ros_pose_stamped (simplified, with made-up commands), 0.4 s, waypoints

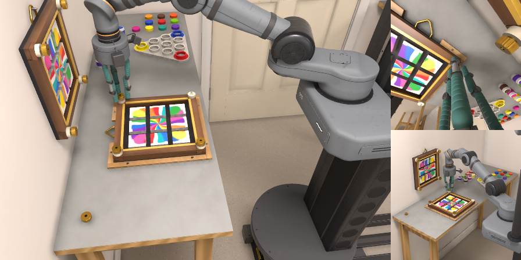R 681 -200 56, 0 -1 -100, 99 -16 0, 31. Camera 544 667 700, -9 -72 -69, -99 12 0
pose: {position: {x: 0.6813, y: -0.1998, z: 0.0563}, orientation: {x: 0.763, y: 0.647, z: -0.001, w: 0.003}}
gripper: {position: 0.0310}

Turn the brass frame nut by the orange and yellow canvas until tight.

pose: {position: {x: 0.6811, y: -0.1997, z: 0.0568}, orientation: {x: 0.640, y: 0.768, z: 0.000, w: 0.004}}
gripper: {position: 0.0130}
